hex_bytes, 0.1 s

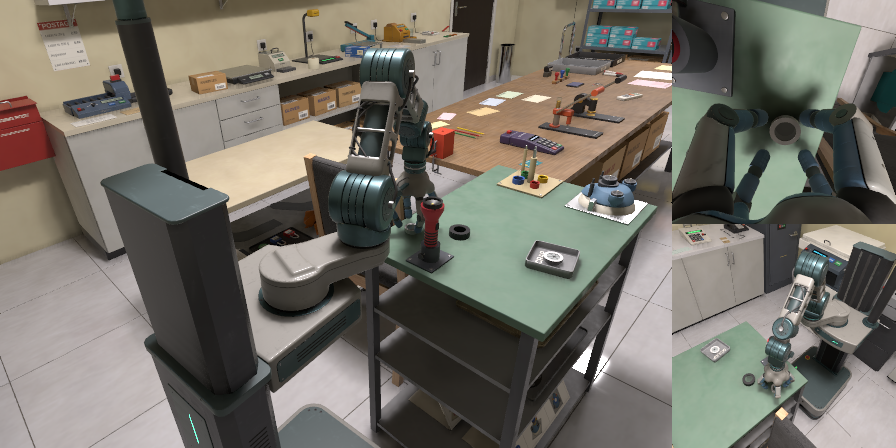R 186 653 1143, 0 100 0, -16 0 99, 64, tips 0 -41 158, 41 0 157, 0 42 157, -42 0 158. Base. Camera 690, -3 49 87, 100 6 0

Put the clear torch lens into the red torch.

805805842800800800997800800800800800800800800800800800800800800800
